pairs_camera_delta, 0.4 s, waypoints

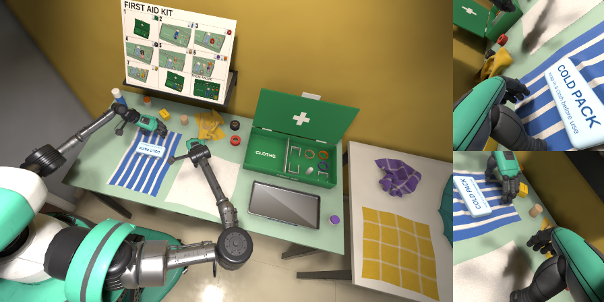R -148 22 1007, -5 48 88, -29 -85 45, 81, tips 15 -1 124, 21 95 126, 4 95 126, -13 96 121, -28 97 106. L -367 -81 1150, -2 40 92, -99 -10 3, 80, tips 15 1 124, 21 -95 125, 4 -94 125, -12 -95 121, -27 -96 106. Base. Camera 1019, 5 -48 -87

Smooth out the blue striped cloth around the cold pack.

R: position x=+0 y=-1 z=+2 rotation rx=-0.2 ry=+0.0 rz=+0.0 grip=-1 thumb thumb_x=+0 thumb_y=+0 thumb_z=+0 index index_x=+0 index_y=-1 index_z=+0 middle middle_x=+0 middle_y=+0 middle_z=+0 ring ring_x=+0 ring_y=+0 ring_z=+0 little little_x=+0 little_y=+0 little_z=+0 | L: position x=+1 y=-1 z=+3 rotation rx=-0.2 ry=-0.1 rz=+0.0 grip=-1 thumb thumb_x=+0 thumb_y=+0 thumb_z=+0 index index_x=+0 index_y=+0 index_z=+0 middle middle_x=+0 middle_y=+0 middle_z=+0 ring ring_x=+0 ring_y=+0 ring_z=+0 little little_x=+0 little_y=+0 little_z=+1 | base forward=+34 left=+0 turn_left=+0.0
